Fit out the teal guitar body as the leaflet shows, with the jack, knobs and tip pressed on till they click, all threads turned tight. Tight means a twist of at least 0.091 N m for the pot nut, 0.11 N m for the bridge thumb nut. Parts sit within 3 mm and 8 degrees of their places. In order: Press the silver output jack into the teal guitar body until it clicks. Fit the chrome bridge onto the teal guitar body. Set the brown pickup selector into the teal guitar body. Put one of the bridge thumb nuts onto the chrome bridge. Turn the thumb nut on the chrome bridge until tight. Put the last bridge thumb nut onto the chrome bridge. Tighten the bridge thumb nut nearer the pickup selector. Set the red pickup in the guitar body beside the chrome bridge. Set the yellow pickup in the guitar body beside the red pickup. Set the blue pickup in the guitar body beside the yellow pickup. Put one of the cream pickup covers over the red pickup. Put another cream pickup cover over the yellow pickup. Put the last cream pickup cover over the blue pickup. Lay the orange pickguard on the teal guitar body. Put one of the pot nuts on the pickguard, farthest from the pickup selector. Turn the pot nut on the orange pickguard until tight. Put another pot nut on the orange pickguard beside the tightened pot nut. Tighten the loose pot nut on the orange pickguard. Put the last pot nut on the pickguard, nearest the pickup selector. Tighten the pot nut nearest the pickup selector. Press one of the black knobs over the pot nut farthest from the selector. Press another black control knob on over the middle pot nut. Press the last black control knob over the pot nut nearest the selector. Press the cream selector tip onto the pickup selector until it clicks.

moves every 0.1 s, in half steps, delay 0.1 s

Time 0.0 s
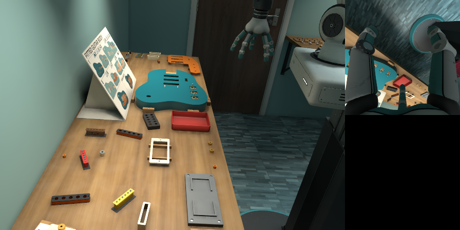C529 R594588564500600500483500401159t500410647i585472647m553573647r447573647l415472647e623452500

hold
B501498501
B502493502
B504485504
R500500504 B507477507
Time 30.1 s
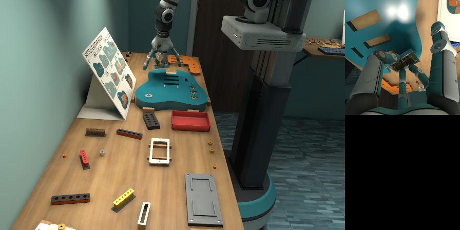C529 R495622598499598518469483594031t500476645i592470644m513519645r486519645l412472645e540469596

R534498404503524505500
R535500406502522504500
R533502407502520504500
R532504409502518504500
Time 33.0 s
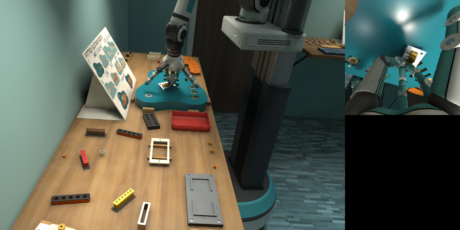C529 R508629559500597523499477597010t500487647i612464629m508511646r493510647l387463629e543475570

Rt500505500m498496500r503496500
Rt500505500m497496500r504495501
R501496502t500497500m500501500r501499501
R501488502t500492500m502504500r497506499
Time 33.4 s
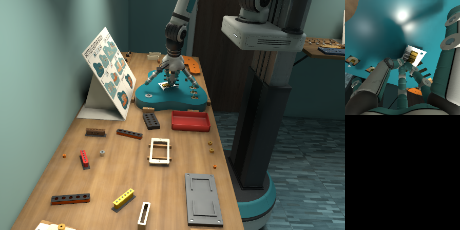C529 R508629559500597523499477597003t500493647i612464629m507508648r494507649l387463629e543475570

R502480504497498499500t500489500m504507499r493512500
R499478507494488497500t500489500m505509500r493511499
R495482512490480494500t500489500m506510500r493510499
R493490513487476493500t500489500m507510500r494509499
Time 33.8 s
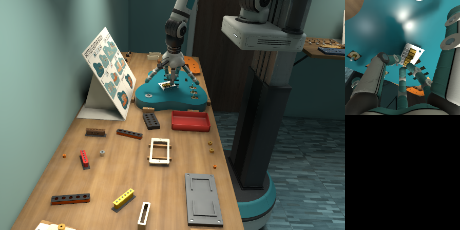C529 R508625560501598519491481598027t500478647i612464629m512517647r487517647l387463629e545472573

R492494511487476493500t500489500m507510500r493510500
R494496510486474496500t500489500m507510500r493510500
R495496512486474496500t500489500m507510500r493510500
R495496512486474496500t500489500m507509500r493509500
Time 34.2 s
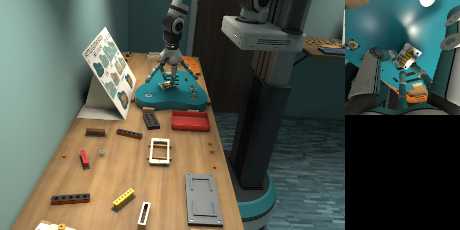C529 R506625562502599511474490596052t500466647i612464629m519527647r480527647l387463629e544471577

R493496513486474496500t500493500
R493498513486476496500
R493500513486476496500
R495502512486474499500
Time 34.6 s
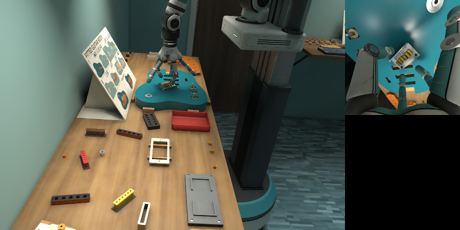C529 R505624564504600502457500590070t500457647i612464629m525534647r475534647l387463629e543470581

R495504512486474499500
R496510509488478500500
R497518506490482499500
R500522504
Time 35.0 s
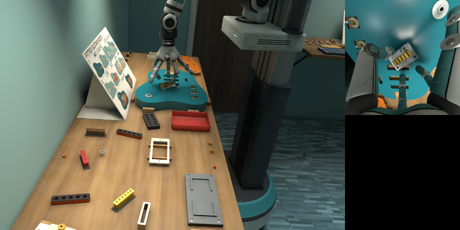C529 R503627565506600492441510580070t500457647i612464629m525535647r475535647l387463629e539472585

R502522504
R501518502
R503516501
R508508493
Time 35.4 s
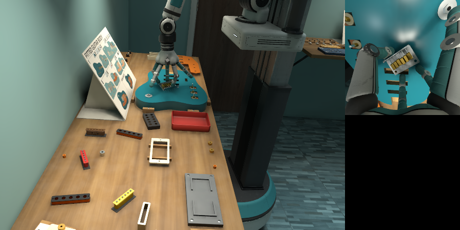C529 R503632565506599492440510579070t500457647i612464629m525535647r475535647l387463629e536475584

R513502486
R515498482
R514498481
R514498481
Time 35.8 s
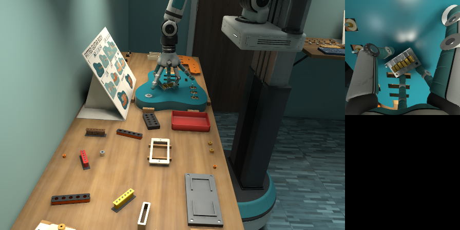C529 R506632561506599492440510579071t500457647i612464629m525535647r474535647l387463629e537475581

R517498481
R517498481
R514498481
R514498481
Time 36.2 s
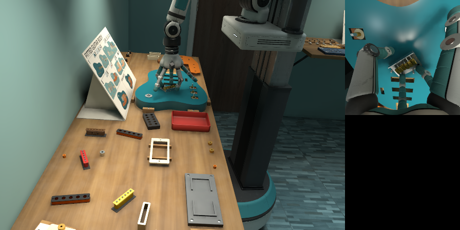C529 R508632558506599492440510579071t500457647i612464629m525535647r474535647l387463629e538475579

R514498481
R514498481
R514498481
R514498481
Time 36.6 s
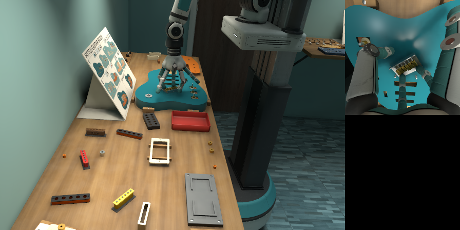C529 R511632553506599492440510579071t500457647i612464629m525535647r474535647l387463629e540475576

R514496483r501499500
R507486492
R499476503501500502500
R495470512506500506500
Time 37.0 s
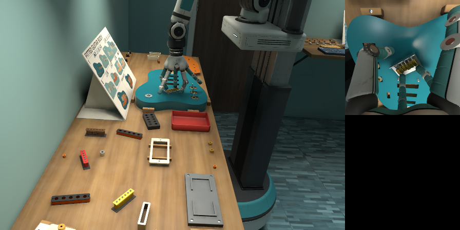C529 R513630550506600492440510579070t500457647i612464629m525535647r475534647l387463629e543473575

R493470515509500509500
R490474515509500509500
R491478516508500507500r500501500
R495486512506500503500
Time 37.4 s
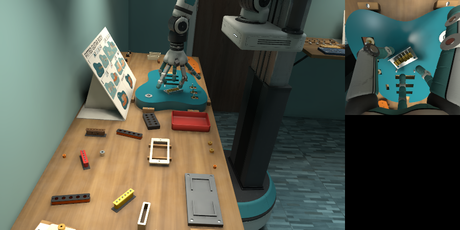C529 R511625553501600498439502580070t500457647i612464629m525535647r475534647l387463629e546470576

R498494505
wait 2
Rr499500500
Rt500493502i497501503m504505502r496505502l504501503
Rt500479504i488504509m513518504r487517504l512504510
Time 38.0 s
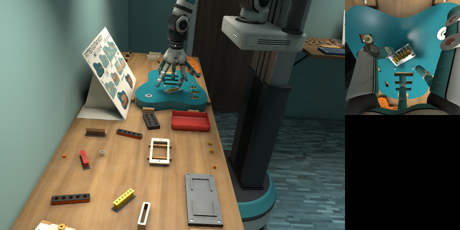C529 R510624554500600500439500580071t500457647i612464629m526535647r475535647l387463629e547469576

Rt500465502i479507514m521530502r478530502l521507514
Rt500462498i477507514m522531498r477531498l522507514
Ri484505509m515521496r484522496l516505509
Rt500487497
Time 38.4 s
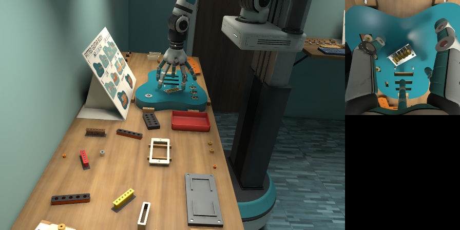C529 R510624554500600500439500580149t500417649i591470644m548566649r452566649l408470644e547469576

Rm503504498l504501501
hold
Rt500506500i498501501m500499500r501499500l502501500
R502498504t500510500i495502500m497496500r503496500l505502500
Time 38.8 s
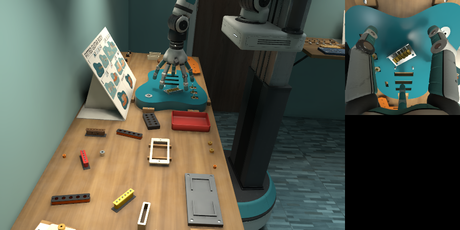C529 R510624554500600500439500580159t500410647i586472646m552572647r447573647l415472647e547469576

Rt500511500i492503500m495493500r505493500l508503500
Rt500509499i490503499m494492499r506492499l509503499
Rt500507499i490503499m494492499r506492499l509503499
Rt500505500i490503500m494492500r505492499l510503500
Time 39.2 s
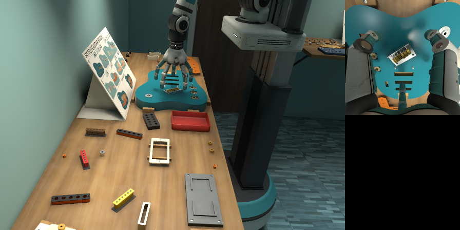C529 R510624554500600500439500580144t500422647i577475647m547565647r453565647l423475647e547469576

Rt500504500i490503500m494492500r506492500l510503500
Rt500504500i490503500m494491500r506492500l511503500
Rt500506500i489503500m493491500r506491500l511503500
Rt500507500i489503500m493491500r507491500l511503500
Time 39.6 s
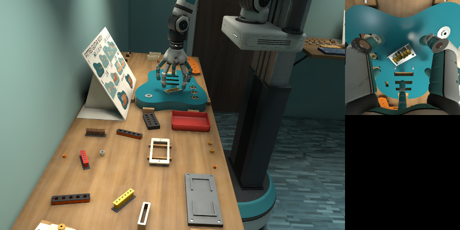C529 R510624554500600500439500580123t500429647i565479646m540555646r460555647l435479646e547469576

Rt500508500i489504500m493491500r507491500l511504500
Rt500508500i489504500m493491500r507491500l511504500
Rt500508500i495502500m497496500r506492500l505502500
Rt500508500i495502500m497496500r503496500l505502500
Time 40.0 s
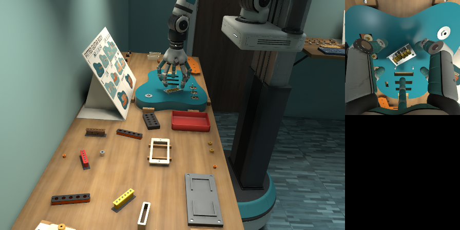C529 R510624554500600500439500580096t500439647i550484647m531543646r469543647l450484646e547469576

Rt500509500i496501500m498496500r502497500l504501500
Rt500505500
Rt500505500
Ri496501499m498497499r503496499l504501499
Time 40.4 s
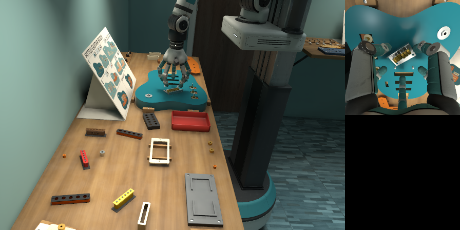C529 R510624554500600500439500580085t500448647i547485647m529540646r471540647l454485646e547469576

Rt500509498i488504497m492490497r508489497l512504497
Rt500502500i501500500m500501500r499500500l499500500
Ri504499501m502503501r497503501l496499501
R502498504
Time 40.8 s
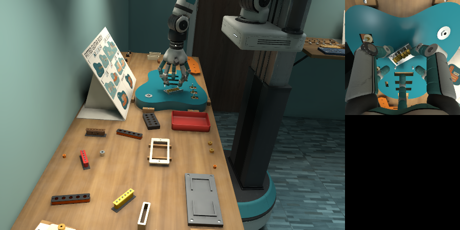C529 R510624554500600500439500580070t500455646i540487645m524534645r476533645l460487645e547469576

hold
R502498504r500501500
hold
R502498504500502500500
hold
